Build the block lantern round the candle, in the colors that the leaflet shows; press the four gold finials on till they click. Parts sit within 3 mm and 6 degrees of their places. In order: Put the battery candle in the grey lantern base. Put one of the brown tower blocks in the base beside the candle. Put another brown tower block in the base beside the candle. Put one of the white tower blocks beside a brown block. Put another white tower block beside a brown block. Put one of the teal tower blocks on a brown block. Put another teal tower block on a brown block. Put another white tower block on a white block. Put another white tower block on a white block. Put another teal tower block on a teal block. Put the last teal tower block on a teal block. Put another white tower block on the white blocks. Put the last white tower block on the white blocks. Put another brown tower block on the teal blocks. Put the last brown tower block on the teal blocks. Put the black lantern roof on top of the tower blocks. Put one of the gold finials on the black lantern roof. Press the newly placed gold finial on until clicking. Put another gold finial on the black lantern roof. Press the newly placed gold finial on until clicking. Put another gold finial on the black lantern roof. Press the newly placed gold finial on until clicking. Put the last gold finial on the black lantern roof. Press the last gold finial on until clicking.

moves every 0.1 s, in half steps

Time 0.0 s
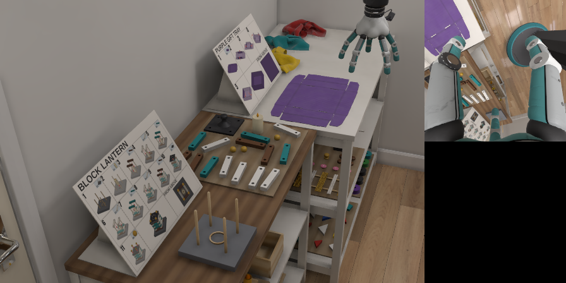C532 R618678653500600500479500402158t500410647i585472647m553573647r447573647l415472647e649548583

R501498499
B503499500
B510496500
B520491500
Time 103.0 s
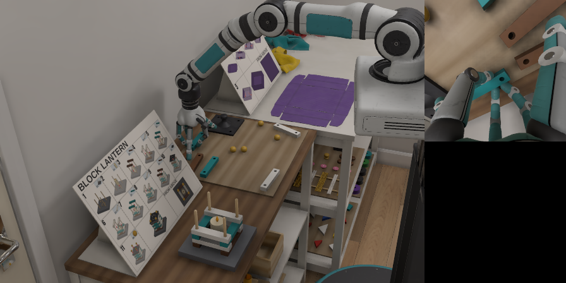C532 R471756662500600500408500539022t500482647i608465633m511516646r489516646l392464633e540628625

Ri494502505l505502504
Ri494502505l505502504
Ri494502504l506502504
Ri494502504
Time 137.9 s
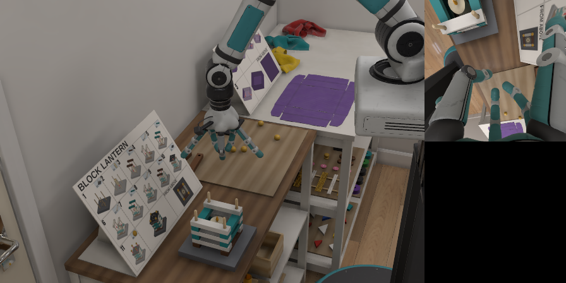C532 R498712582500600499501501600029t500477646i610464631m513519646r487518646l392465634e557565581

R484514595501462501500i503499497
R482516597501462501500
R484520595500462500500
R483524594500464500500
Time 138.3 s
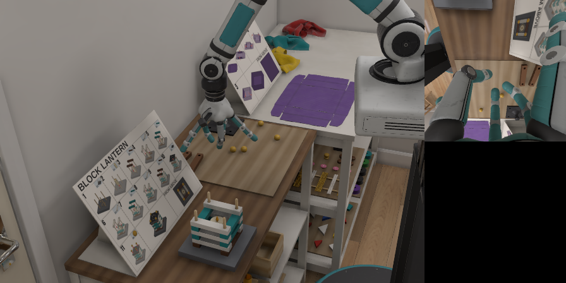C532 R494716602500600499473501596029t500477646i613464629m513519646r487518646l392465634e553570592

R484528593501464501500
R486534591501462501500
R487536590501462501500
R486540588501462501500
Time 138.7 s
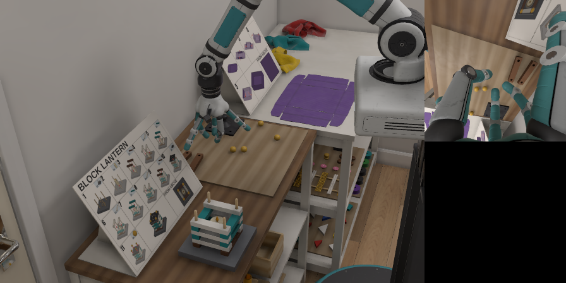C532 R490724622500600499448500585030t500477646i613464629m513519646r487518646l392465634e549578603

R484540587501462501500
R484542587501462499500
R482542587503464500500
R471546575501464501500
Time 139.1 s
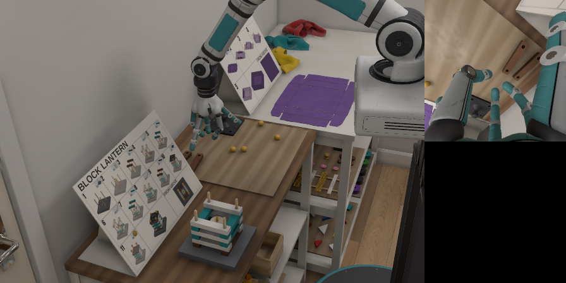C532 R486734640500600500427500568030t500477646i613464629m513519646r487518646l392465634e545590614

R452548560501462501500
R433546534500466500500
R416540503500472500500
R419532485501482501500
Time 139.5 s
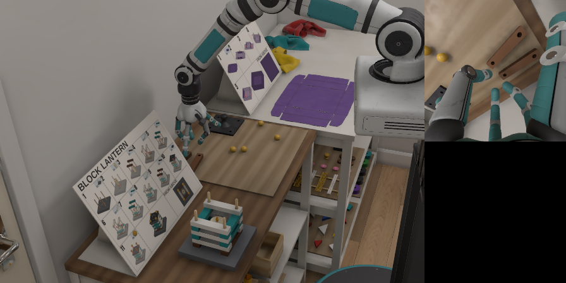C532 R471743645501600500413501549030t500477646i613464629m513519646r487518646l392465634e539608617

R437522481501492501500
R461512487
R485502495500500503500
hold
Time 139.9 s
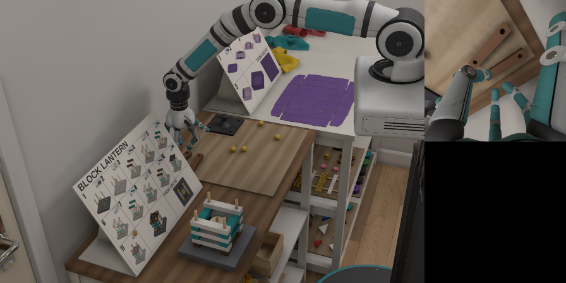C532 R463746643500600500412500547030t500477646i613464629m513519646r487518646l392465634e536618615

hold
hold
R503520500
R503540500t500501500m499499500r500499500l495498495
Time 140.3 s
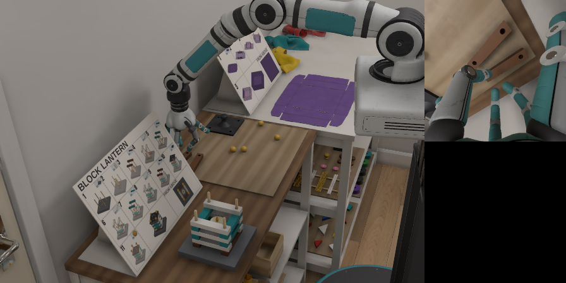C532 R464749643500600500412500547029t500477646i613464629m513519646r487518646l392465634e536618615

R503548500t500504500m498496500r502497500
R500538500
R501524499t500505500m497496500r503497500l496499496
Rt500503500m498498500r503497500
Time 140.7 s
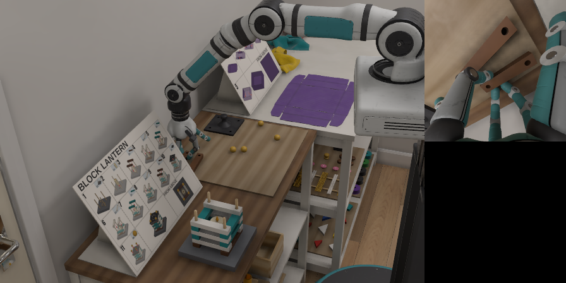C532 R463756643500600500412500547023t500481647i613464629m511516647r489516647l391464632e536626615

Rt500503498i499500501m499498498r501499499l497499497
Rt500505497i494502505m498496497r501496498l499500500
Rl503501502
Rt500506497i494502505m498495498r501495498l504502504
R503484500i494502505l506502505
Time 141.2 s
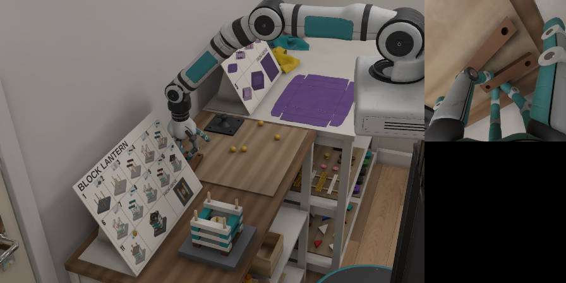C532 R463756643500600500412500547022t500481646i607465634m510515646r489516646l393465634e536626615

R503464500i494502505l506502505
R501434501i494502504
R501406501i494502504l502501502
R501388501i494502504m499495498
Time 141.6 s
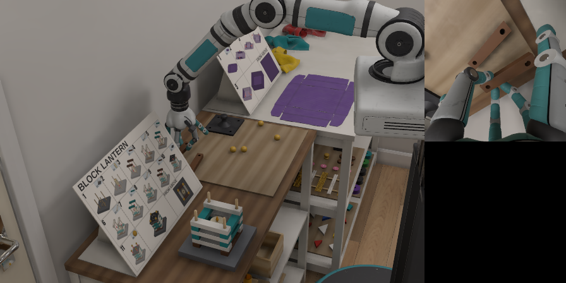C532 R463744643500600500412500547021t500481646i600468639m510515646r489515646l398467639e537615615

R503386500i494502504
R506388495
R512390486
R526414463
